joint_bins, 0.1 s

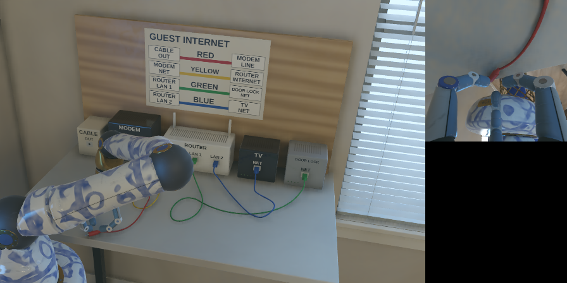R joints 77 69 83 130 -59 75 -171, 327 -45 25, -26 17 -95, -80 -59 11, 24, tips 0 -20 133, 17 10 133, -17 10 133. Torso joints 504. Base. Camera -616 -497 848, 87 12 -47, 16 -99 4

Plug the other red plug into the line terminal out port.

127 129 127 128 127 127 128 43 128 128 128 128 128 128 128 128 128 128 128 128 128
